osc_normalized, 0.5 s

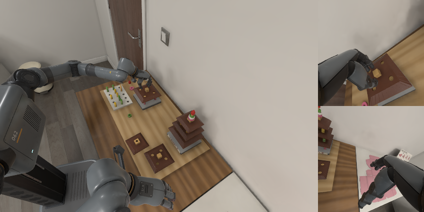R 561 -340 1094, 0 -1 -100, 96 -30 0, 96, tips 17 -13 122, 29 106 123, 6 107 125, -18 107 121. L 656 310 950, 3 2 -100, -94 -33 -3, 33, tips 17 -22 124, 26 -71 125, 6 -72 125, -13 -40 67. Base. Camera 530 -440 1664, 19 61 -77, 97 -24 5

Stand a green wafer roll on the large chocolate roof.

[0.000, 0.000, 0.000, 0.000, 0.000, 0.000, -1.00, 0.000, 0.000, 0.000, 0.000, 0.000, 0.000, 0.000, 0.000, 0.000, 0.000, 0.000, 0.000, -0.393, -0.037, -0.036, -0.014, 0.001, 0.220, 0.32, 0.000, 0.000, 0.000, 0.000, 0.000, 0.000, 0.000, 0.000, 0.000, 0.000, 0.000, 0.000, 0.000, 0.000, 0.000]
